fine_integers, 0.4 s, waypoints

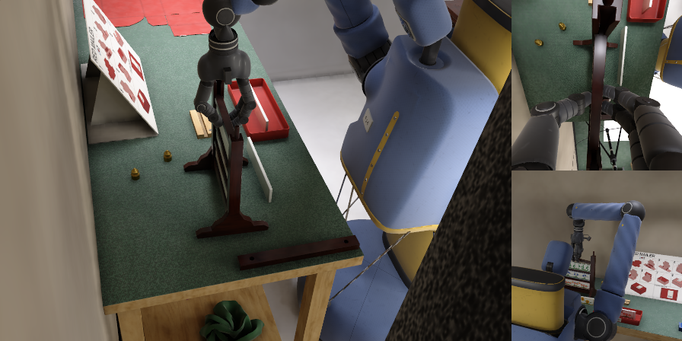R 606 114 251, -5 2 -100, -100 3 5, 12, tips 0 -18 176, 15 16 178, -15 16 177. Base. Camera 830 1099 1010, -22 -71 -67, -97 24 6
60585,11395,25104,21723,-22344,-719,1158,0,-1778,17595,1517,1636,17782,-1517,1625,17724,0,0,0

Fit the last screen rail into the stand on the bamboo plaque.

60568,11384,23761,21571,-22203,-369,24,0,775,16367,1517,-350,16892,-1517,-361,16867,1,14,5
